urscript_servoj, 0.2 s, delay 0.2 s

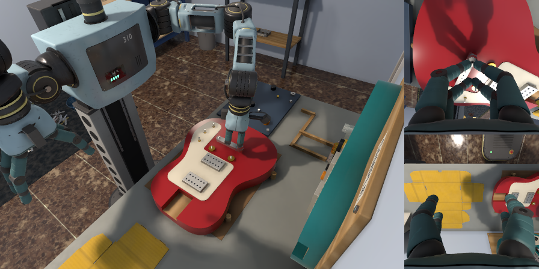R joints 0 108 28 113 -61 107 122, 353 -361 321, 0 0 -100, 0 100 0, 112, tips 19 -66 131, 19 66 131, -19 66 131, -19 -66 131. L joints 91 26 -98 88 -84 82 -5, 483 72 82, -7 -3 -100, 41 -91 0, 2, tips 18 10 130, 19 -8 131, -19 -5 130, -19 6 130. Torso joints 676. Base. Camera 776 -415 684, -47 53 -71, 80 60 -7
servoj([-0.0018, 1.8919, 0.4928, 1.9733, -1.0628, 1.8621, 2.1313]) # right
rq_move(0) # right
set_thumb([0.019, -0.066, 0.131]) # right
set_index([0.019, 0.066, 0.131]) # right
set_middle([-0.019, 0.066, 0.131]) # right
set_ring([-0.019, -0.066, 0.131]) # right
servoj([1.5905, 0.4549, -1.7176, 1.5306, -1.4704, 1.4368, -0.0867]) # left
rq_move(250) # left
set_thumb([0.018, 0.010, 0.130]) # left
set_index([0.019, -0.008, 0.131]) # left
set_middle([-0.019, -0.005, 0.130]) # left
set_ring([-0.019, 0.006, 0.130]) # left
set_torso([0.676])
set_base([0.000, 0.000, 0.0000])

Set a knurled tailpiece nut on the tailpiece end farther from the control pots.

servoj([-0.0037, 1.8932, 0.4928, 1.9714, -1.0627, 1.8610, 2.1297]) # right
servoj([1.5983, 0.4497, -1.7389, 1.5206, -1.5033, 1.4902, -1.1694]) # left
rq_move(255) # left
set_thumb([0.018, 0.002, 0.127]) # left
set_index([0.019, 0.005, 0.125]) # left
set_middle([-0.019, 0.006, 0.124]) # left
set_ring([-0.019, -0.004, 0.124]) # left
set_base([0.000, 0.000, -0.0001])
